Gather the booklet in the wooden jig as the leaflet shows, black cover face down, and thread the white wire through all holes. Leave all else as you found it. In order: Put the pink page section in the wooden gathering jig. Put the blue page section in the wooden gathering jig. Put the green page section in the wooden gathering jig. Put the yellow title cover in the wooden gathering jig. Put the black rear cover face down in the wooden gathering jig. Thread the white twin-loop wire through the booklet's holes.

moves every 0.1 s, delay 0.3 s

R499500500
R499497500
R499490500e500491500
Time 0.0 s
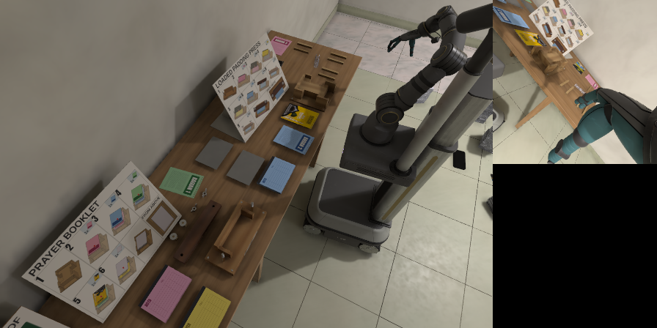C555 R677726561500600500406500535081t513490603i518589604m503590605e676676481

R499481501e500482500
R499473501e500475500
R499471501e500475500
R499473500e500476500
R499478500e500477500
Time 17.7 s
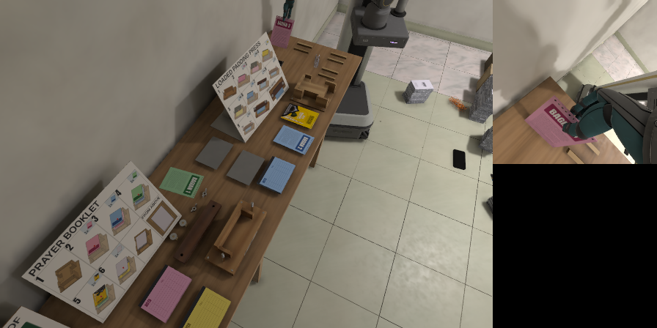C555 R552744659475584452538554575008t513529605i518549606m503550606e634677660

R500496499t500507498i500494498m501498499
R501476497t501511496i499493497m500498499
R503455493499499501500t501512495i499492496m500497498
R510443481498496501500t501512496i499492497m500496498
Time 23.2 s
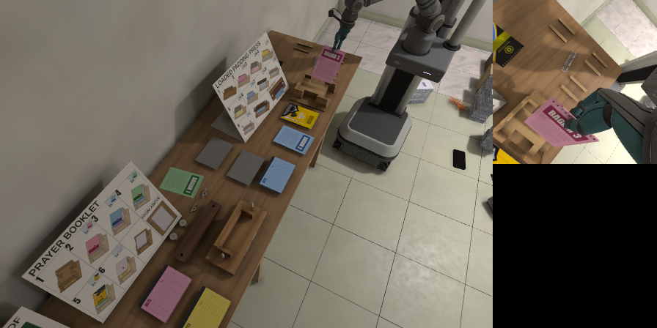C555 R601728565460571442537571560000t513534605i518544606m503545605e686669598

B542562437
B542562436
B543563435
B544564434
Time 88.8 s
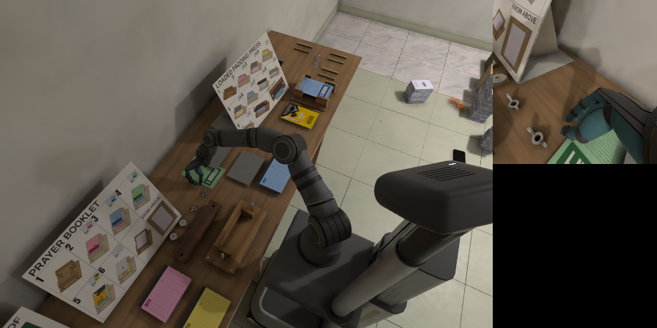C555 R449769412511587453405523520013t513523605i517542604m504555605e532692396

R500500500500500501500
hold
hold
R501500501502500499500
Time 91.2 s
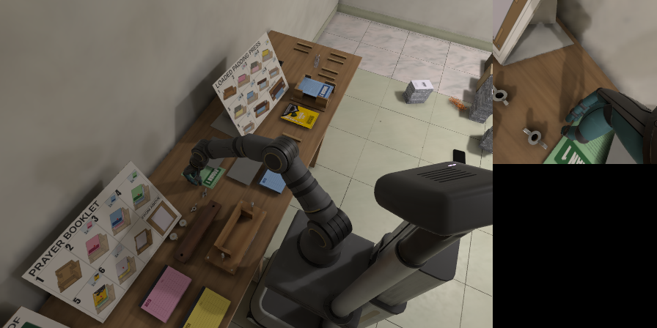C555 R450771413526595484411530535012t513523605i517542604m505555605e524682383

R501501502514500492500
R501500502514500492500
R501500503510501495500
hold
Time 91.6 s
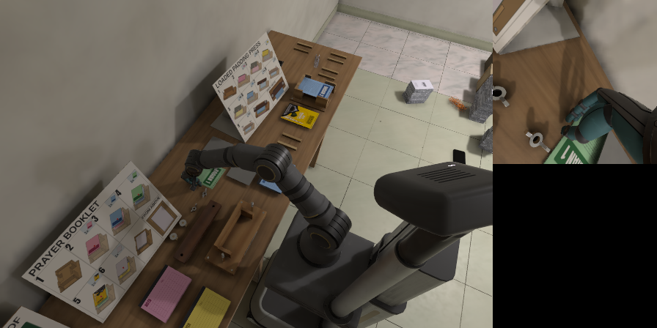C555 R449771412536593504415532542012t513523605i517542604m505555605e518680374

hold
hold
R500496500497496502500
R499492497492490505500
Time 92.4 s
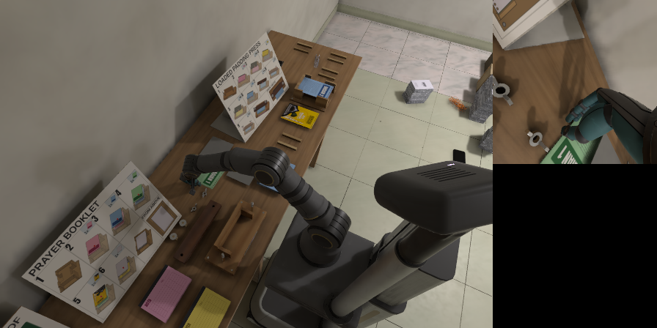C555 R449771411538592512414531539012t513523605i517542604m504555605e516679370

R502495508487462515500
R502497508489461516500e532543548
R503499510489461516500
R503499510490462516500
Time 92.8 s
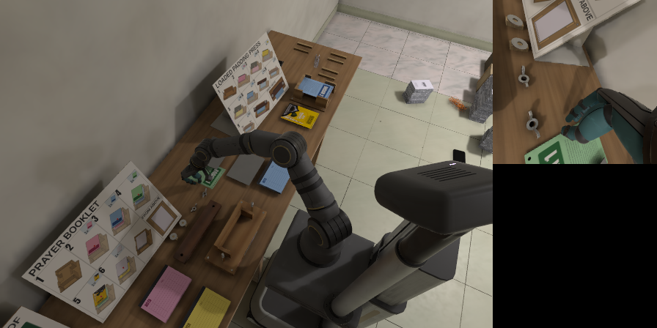C555 R449767411520598506402520497012t513523605i517542604m504555605e529680386

R503501510490462515500
R503502509491464514500
R502502505493475510500
hold
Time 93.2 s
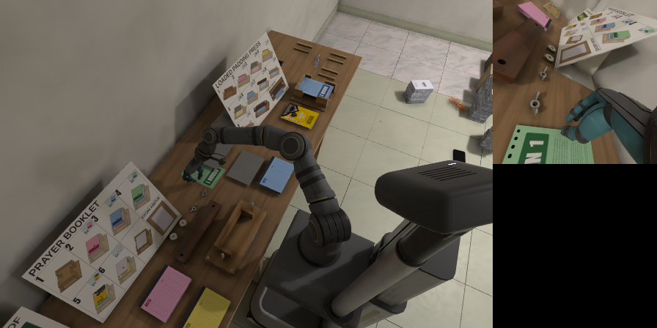C555 R449766414500600497414498449013t513523605i517542604m504555605e538696401

hold
hold
hold
Rt513499500i500509501m500513501
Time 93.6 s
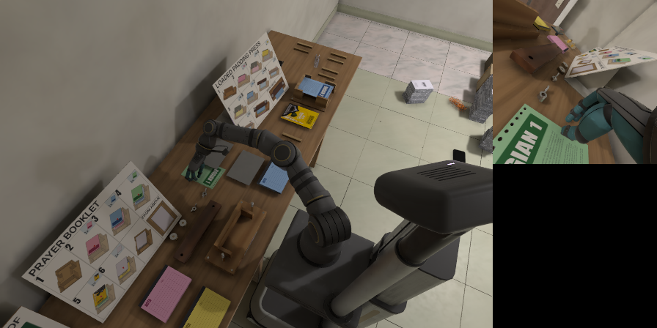C555 R449767416489598486437482424013t513523605i517542604m504555605e532711402

Rt514498500
Rt513499499i500510501m500512500
Rt511499498i501512501
Rt510500499
Rt510500499
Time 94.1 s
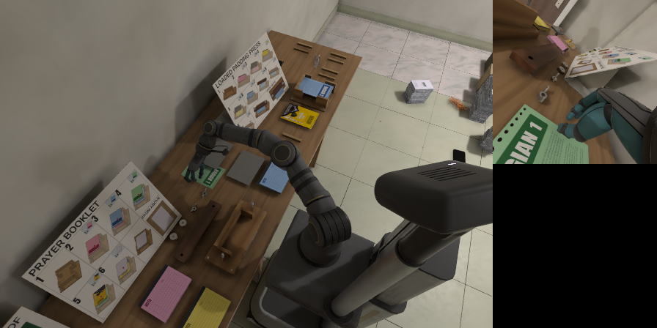C555 R449767416489598486437482424021t523522605i517548604m504564606e532711402

Rt509500498i500502500
Rt509500497
Rt509500497
Rt509501497
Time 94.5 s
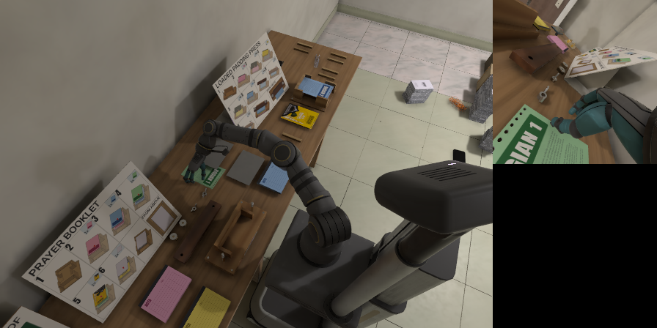C555 R449767416489598486437482424031t536522603i518559605m503570605e532710402

Rt509501496
Rt509501496
Rt509501496
Rt508502495i500507500m500508500
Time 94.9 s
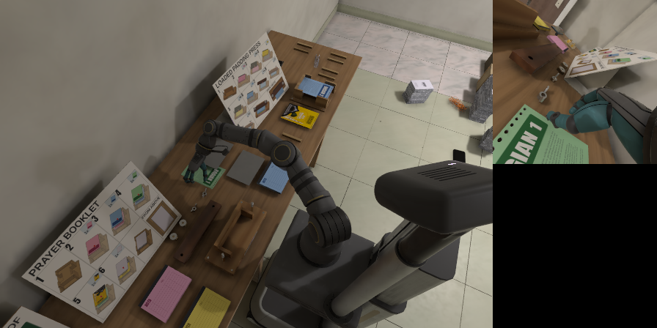C555 R449767416489598486437482424031t546522600i518560605m503570605e532710402

Rt508502495i500519500m500519499
Rt508502494i500516500m500519499
Rt508502494i500510500m500514499
Ri500506500
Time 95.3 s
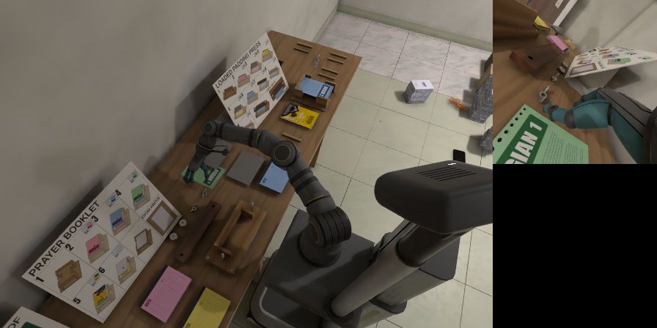C555 R449767416489598486437482424031t559524594i518561605m503572605e532710402

Rt503501498i500505500
Ri500505500
Ri500504500
hold
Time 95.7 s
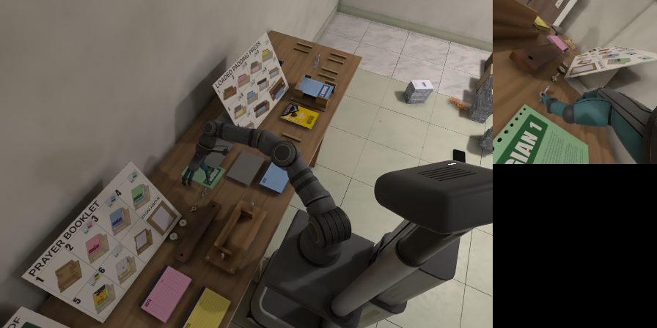C555 R449767416489598486437482424046t568526587i518578606m503592605e532710402

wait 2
R505504507503498501500
R510509513506496501500
R513512518508495502500
R512512517508495502500
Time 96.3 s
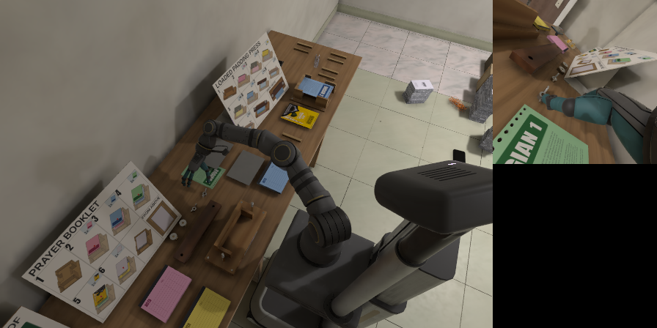C555 R449767416489598486437482424050t569526587i518584606m503592605e532710402

R509511513506497501500
R505509507
R502506503
R501502501501500500500
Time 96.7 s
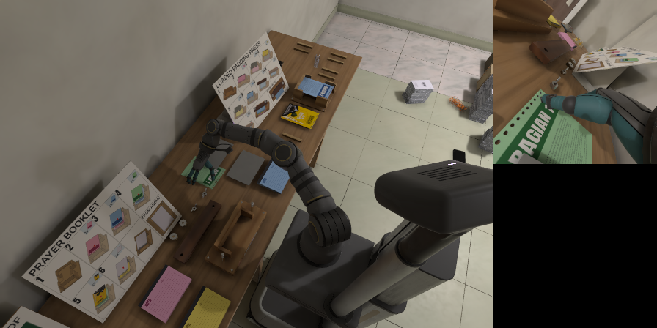C555 R452770421487599493441487420050t569526587i518584606m503592605e534711403

Rt501500500
hold
Rt501500499
Rt502501498
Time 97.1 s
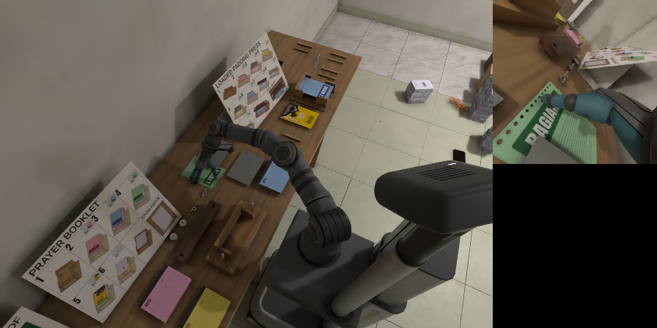C555 R454773424487599496443489419050t569526587i518584606m503592605e534712403

R500499500502500498500
R501498501505500497500
R501496501508501495500t501501499
R501495502509501493500t501501498
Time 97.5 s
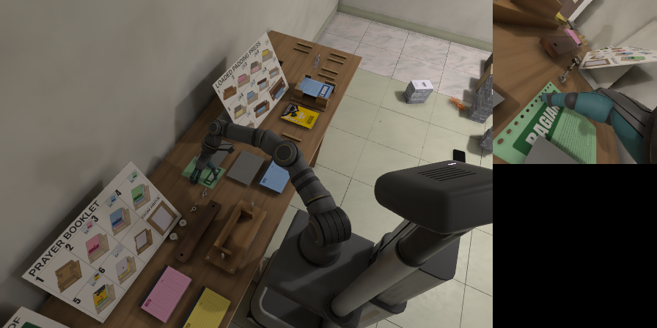C555 R454773424487599497443490419049t571527586i518584606m503592605e534712403

R501494501511502491500t501501498
R500494501512502491500t502500498i499498500
R500494500513501491500t502500498
R500494500513501490500i499496500
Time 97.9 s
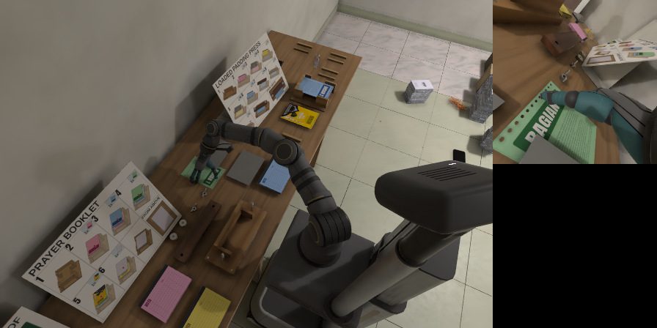C555 R455772425494600507442502419049t572528584i518586605m503592605e534708402

R499494499513501490500t502501499i499494501
R499494498513502491500t502501499i500494501
R499496499509501494500i500494502m500500501
Ri501494502m500499501
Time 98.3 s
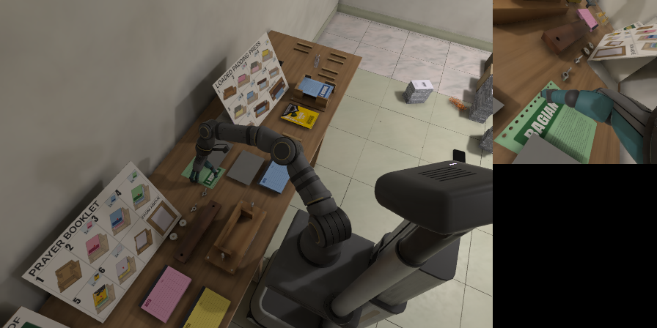C555 R455770425504598521442520421048t574528582i517585605m503592605e532701399

Rt501501498i501493502
Ri501494502
Ri501494502
Rt501500498
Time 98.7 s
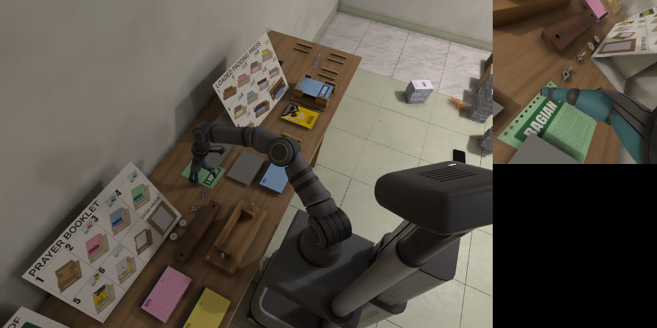C555 R455768425513594533443534425047t576529581i518584605m504593605e529696396

R503502502500500505500i501498500m499499500
R505502502501499510500t501500499i500507497
R506502503501499513500t502501499i499508497
R506503503501498513500t502501499i498508497
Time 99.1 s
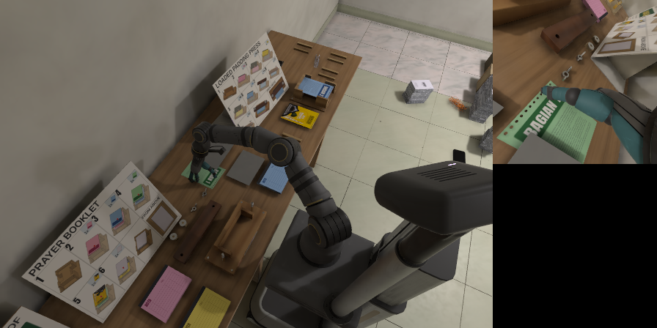C555 R455768425512594533443534425045t577530578i518583606m504592605e529696396

R504504504500499509500t501501499i499508497
R503504505i499508496m501500500
R503503506500500501500t500500499i501508496
R504502507i502508496m502496501
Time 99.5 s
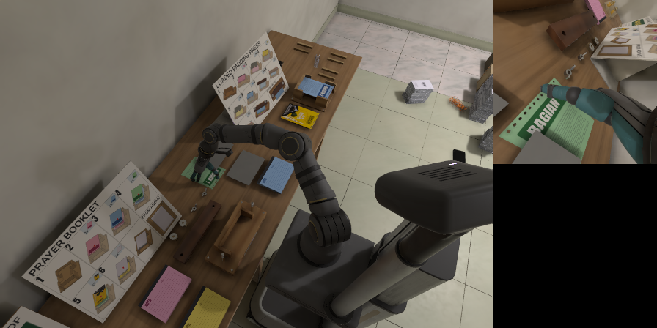C555 R456769426497594534439525425048t579531577i517588605m503593605e537693399

R505502509i503507497m502492503
R505502510m501486504
R505502509i502504498m501481504
Ri502503498
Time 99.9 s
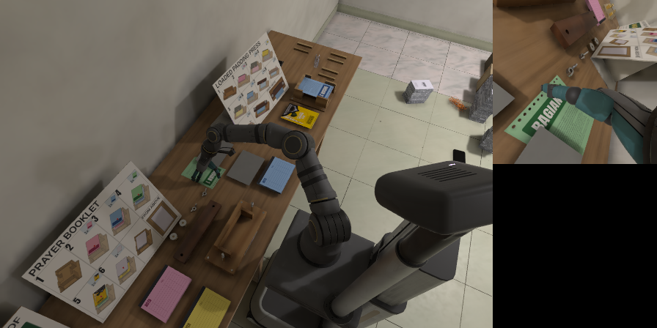C555 R457769427494594533439523424054t579531576i517595602m504599603e540694400

Rt500499501i502504498
Rt499499502i502504497
Rt497499504i502505497
R503501505t496498505i502504497
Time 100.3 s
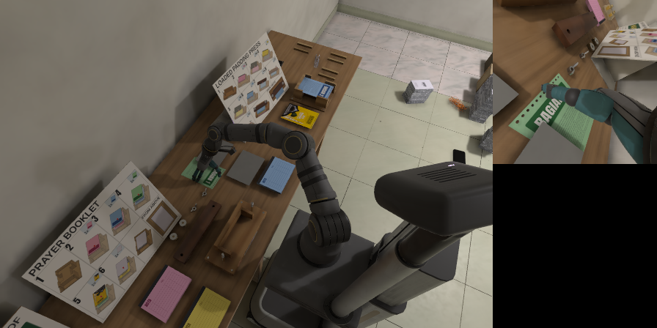C555 R457769428494594532439522424057t579531576i520599600m504602603e540695401

R501501502t495498505i502504497
R500501499t494498506i501503498
R499502497t494498505
R498502496
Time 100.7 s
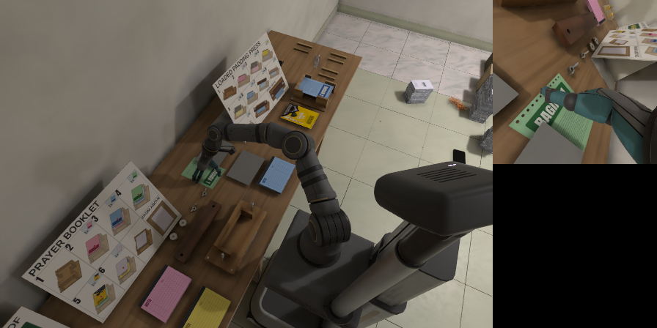C555 R458769428494594532439522424061t577529580i522603598m504602602e540695401

R498502496
R498502495
R498502496m501487502
R498502496t501501499
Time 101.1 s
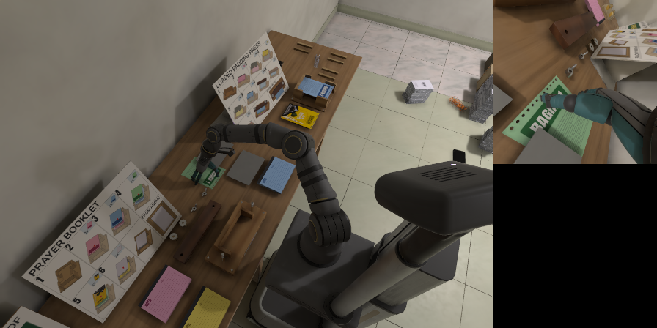C555 R457769427494594533439522424061t570527586i523605596m504596604e540694400

Rt501500499
Rt501500499
Rt502500499
hold
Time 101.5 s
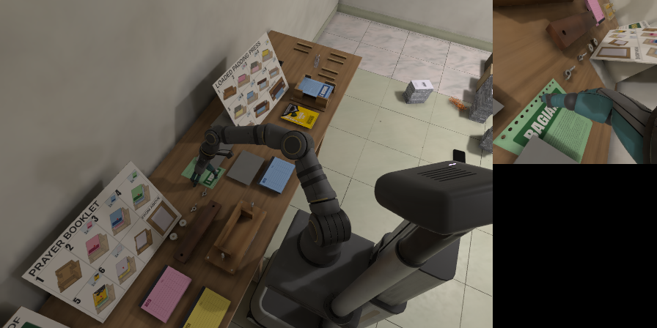C555 R455769424494594533439523424057t570527586i523605596m504587606e539693400

Rt502501499
R501501501t502501498
R502499502
R502496502t501501498
R502493501t501501498e503499501
R500492500t502501498
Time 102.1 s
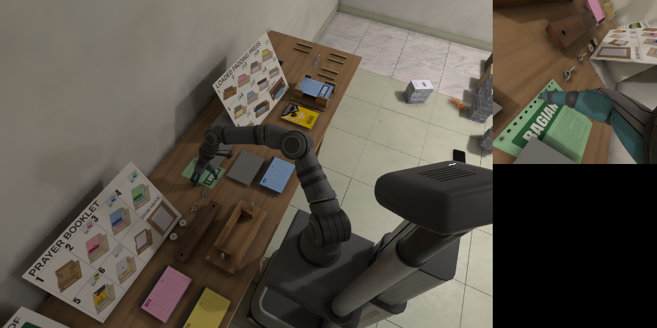C555 R455769424494594533439523424056t573528584i523605596m504586606e539693400

R499494499
Rt502501498
hold
Rt501501498
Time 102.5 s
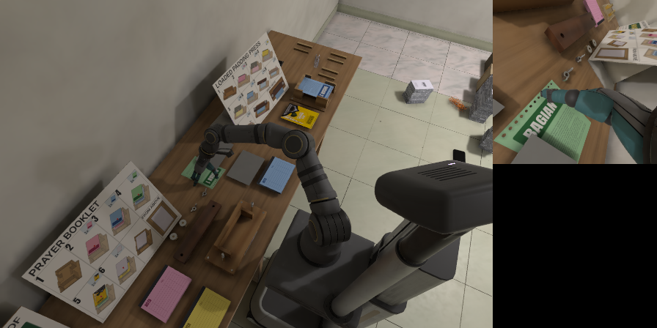C555 R456767424495594534439524425052t575529582i523605596m505581607e540692400

Rt501500498
R500499500t494493507i497490506m499501498
R500495500t473481520i495476509m499496498
R500491499499500499500t448480524i496475508m499491499
R497492496496502496500t445487516i498481503m499488500
R494496492493503492500i499486500m500488500
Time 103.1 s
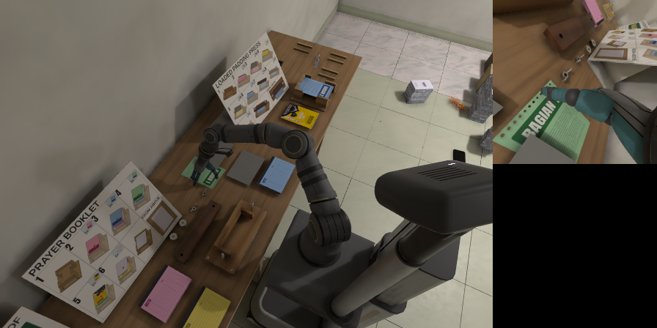C555 R455767424495594534439524425051t575528581i522603598m504580606e539692400

R492501489491504489500i500488500m500488500
R492503489491504488500t495502500i500488500m500488500
R492503489490504488500t498506500i500488500m500495500
R492504489490504488500t499509500i500488500m500495500
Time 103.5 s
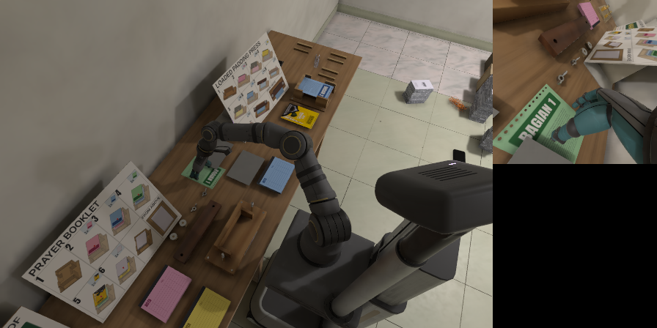C555 R455764423500596530438523425050t518509605i518575605m503568605e537693399

R492504489490504488500t500510500i500495500m500496500
R493504489491503489500i500498500m500499500
R495502493494502492500t501509498i500493499m500495499
Rt500502500i500498500m500499500
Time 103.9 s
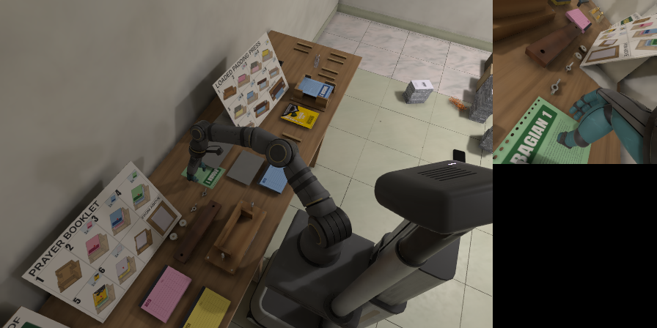C555 R452766418516597517438523425033t513514605i518559605m503558605e526700396

Rt500506498i500497499m500498499
Rt501514496i499493497m500496498
Rt499500500i500501500m500501500
Rt499496502
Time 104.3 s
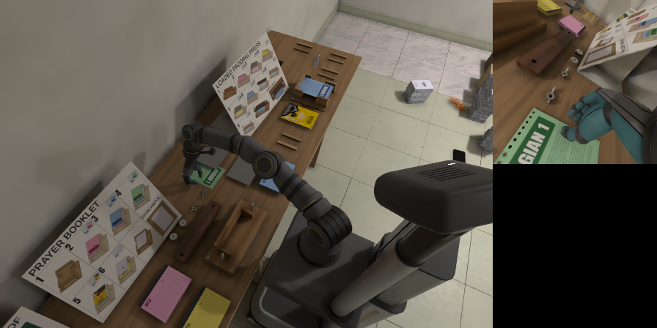C555 R450767415527596508439524425018t513523604i518553605m503554605e517708392

Rt499493502
Ri500502501
hold
R501501500
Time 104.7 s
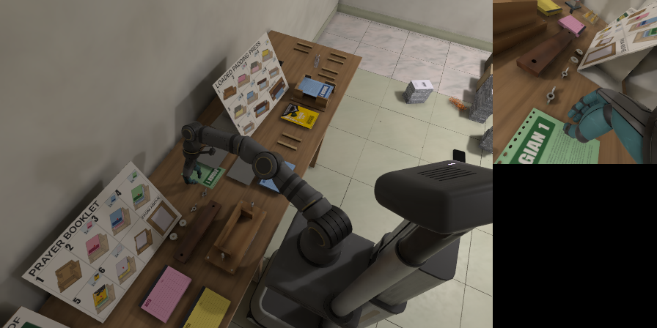C555 R451767415527596508439524425014t513527604i518553604m503554605e517708391

R501507501501500503500
R502512502502501505500
R503512502
R502509502501500503500
R501505502
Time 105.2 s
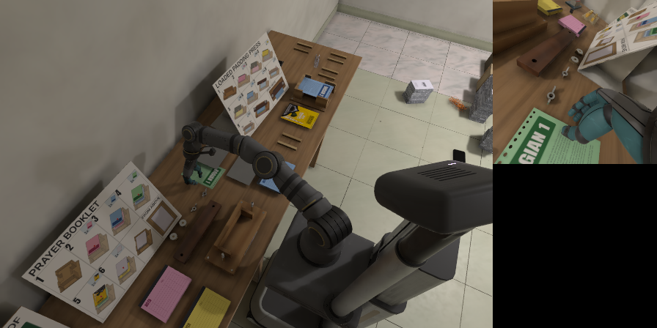C555 R451768415527596509438524425019t512524604i518555605m503555605e518708392

R501502503
R502500503501500499500
R502500504502500498500
R502500504502500498500
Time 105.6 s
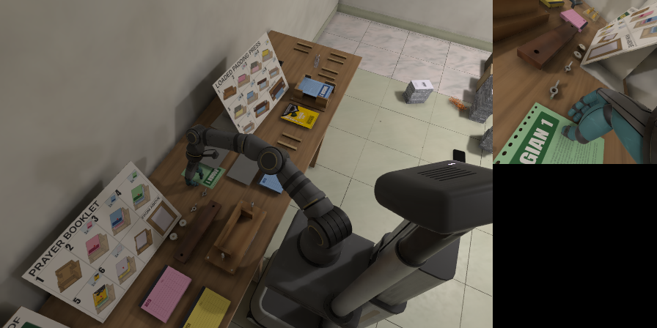C555 R451771416522597510437522426019t512524604i518555605m503555605e522706395

R502500504502500498500m500500501
hold
hold
Rm500497500
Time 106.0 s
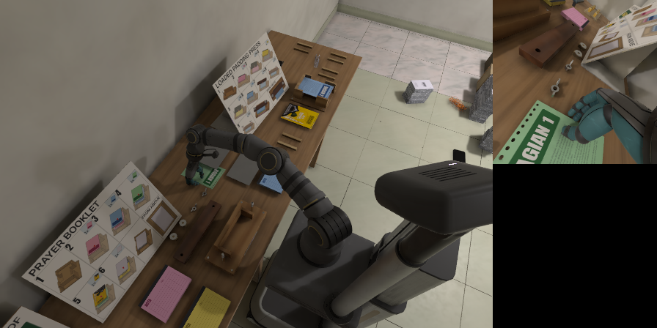C555 R452771417524596512438524426019t512524604i518555605m503556605e521706394

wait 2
R502501503501500499500m500496499
R502500504502500498500
R502499504502500498500m500495499
R502499504502500498500
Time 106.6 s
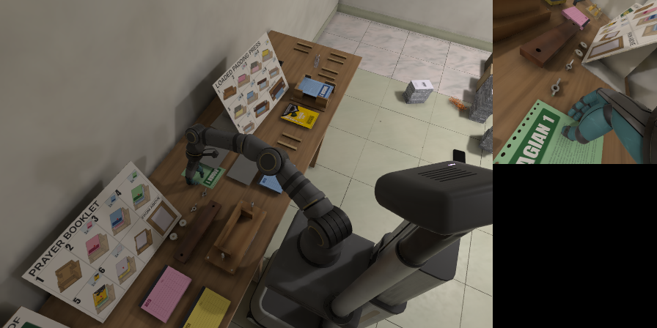C555 R452771417524596513438525426020t512524604i518555605m504557606e521706394

Rm499493498
Rm499491498
hold
Rm500490497
